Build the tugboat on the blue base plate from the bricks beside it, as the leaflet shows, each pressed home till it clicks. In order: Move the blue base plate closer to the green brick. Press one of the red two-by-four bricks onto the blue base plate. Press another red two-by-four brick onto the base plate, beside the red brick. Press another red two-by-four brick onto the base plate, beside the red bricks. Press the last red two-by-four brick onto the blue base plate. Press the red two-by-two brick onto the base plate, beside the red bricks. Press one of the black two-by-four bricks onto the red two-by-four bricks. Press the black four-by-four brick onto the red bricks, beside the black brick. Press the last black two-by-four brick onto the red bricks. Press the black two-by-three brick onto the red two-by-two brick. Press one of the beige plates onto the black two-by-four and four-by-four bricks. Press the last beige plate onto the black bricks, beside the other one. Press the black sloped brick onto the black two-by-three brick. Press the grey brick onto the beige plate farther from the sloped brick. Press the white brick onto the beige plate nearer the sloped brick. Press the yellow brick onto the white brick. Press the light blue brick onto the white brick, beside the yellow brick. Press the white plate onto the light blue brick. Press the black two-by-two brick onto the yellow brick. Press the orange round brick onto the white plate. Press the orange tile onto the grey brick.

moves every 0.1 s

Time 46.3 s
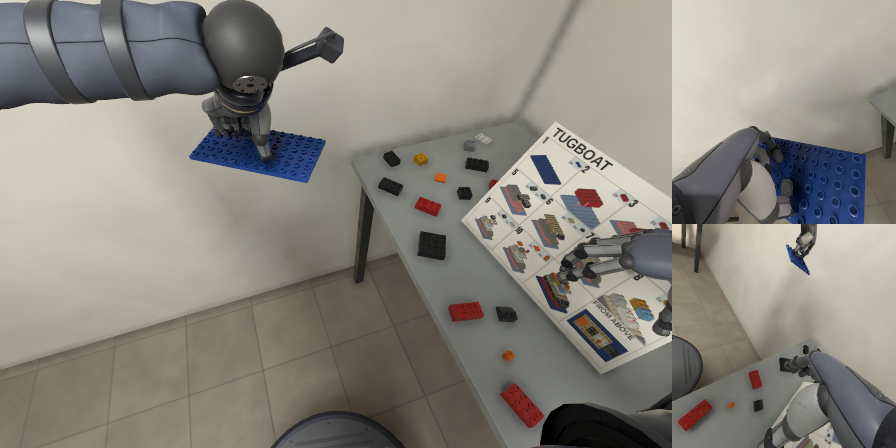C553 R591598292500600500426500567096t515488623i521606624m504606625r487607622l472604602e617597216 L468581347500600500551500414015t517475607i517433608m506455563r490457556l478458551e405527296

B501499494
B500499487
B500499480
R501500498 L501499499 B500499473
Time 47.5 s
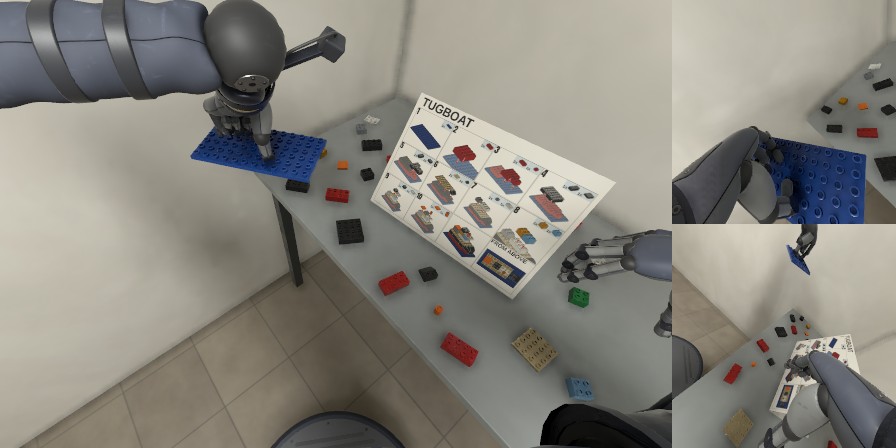C553 R592599291500600500426500567096t515488623i521606624m504606625r487607622l472604602e617597218 L468581347500600500550500414015t517475607i517433608m506455563r490457556l478458551e403527293

B500499427
L500500500 B499499426
B499499423
B499499420
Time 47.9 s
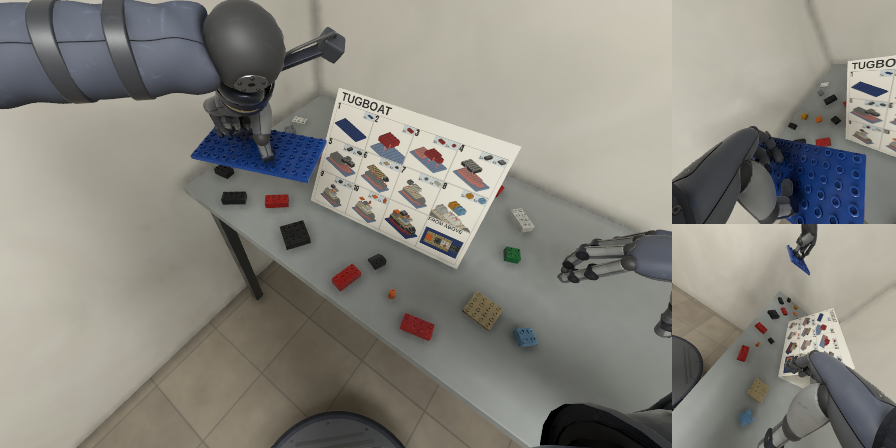C553 R592599291500600500426500567096t515488623i521606624m504606625r487607622l472604602e616598219 L468581347500600500550500413015t517475607i517433608m506455563r490457556l478458551e403527293

L501499499 B499499418
B499499417
B499498417
B498498417
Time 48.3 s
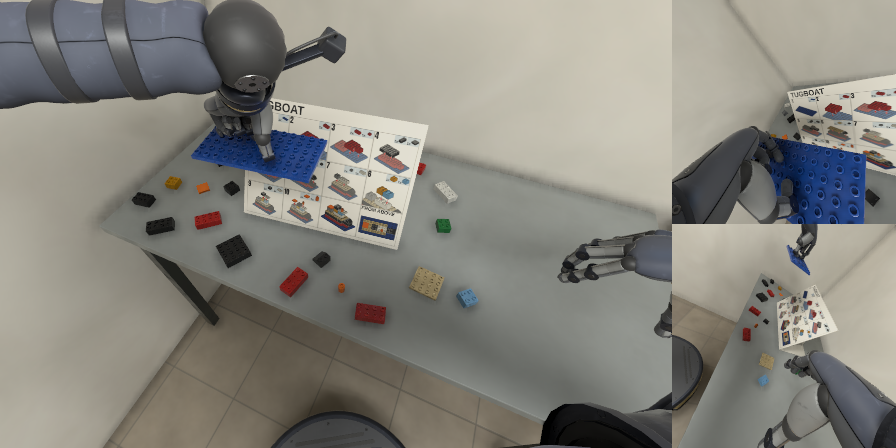C553 R592599291500600500426500567096t515488623i521606624m504606625r487607622l472604602e616598219 L469581347500600500550500413015t517475607i517433608m506455563r490457556l478458551e403527293

B498498418
B499498418
B499498420
B498498423
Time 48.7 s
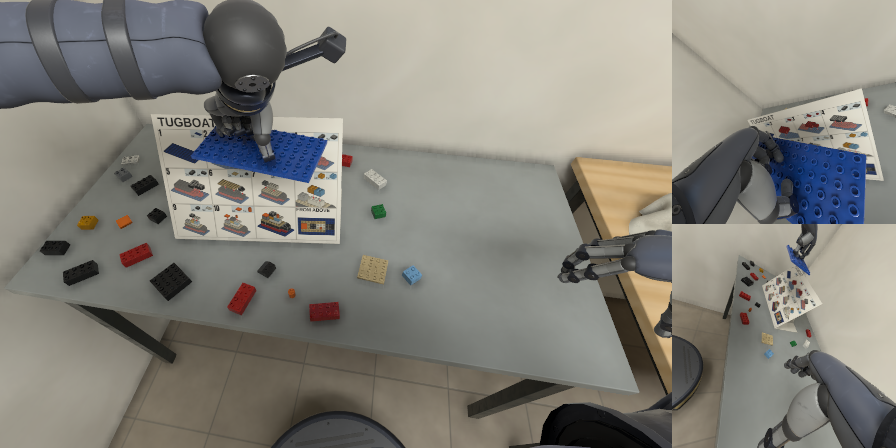C553 R592599291500600500426500567096t515488623i521606624m504606625r487607622l472604602e616598218 L469581347500600500550500413015t517475607i517433608m506455563r490457556l478458551e403527293

B498498425
B498498427
B498498431
B498497435
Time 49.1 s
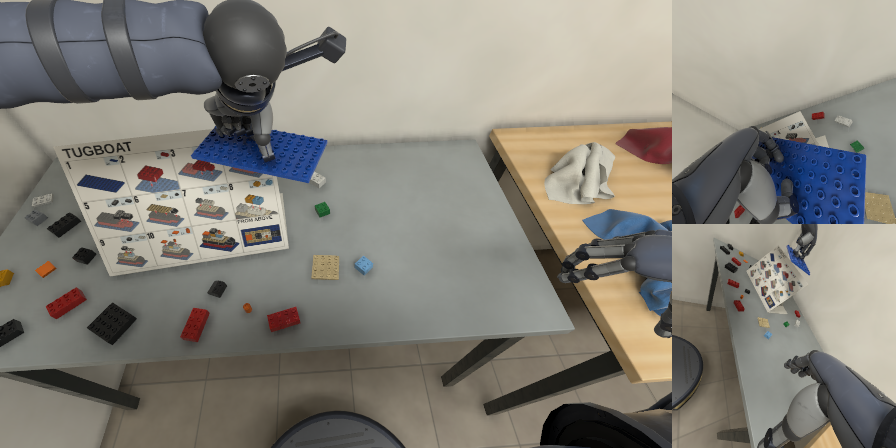C553 R592599291500600500426500567096t515488623i521606624m504606625r487607622l472604602e616598218 L469581347500600500550500413015t517475607i517433608m506455563r490457556l478458551e403527294

L499500500 B498497440
B498497445
R499499500 B499497449
B499497455
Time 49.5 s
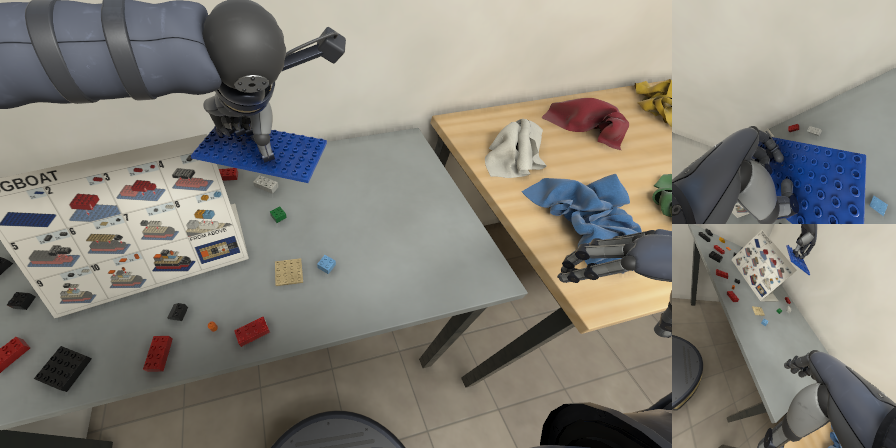C553 R591598291500600500426500567096t515488623i521606624m504606625r487607622l472604602e616597217 L468581347500600500550500413015t517475607i517433608m506455563r490457556l478458551e404527295

B499497462
L499500500t500488494i502512495 B499497467
R499500500 B499497472
B500497479
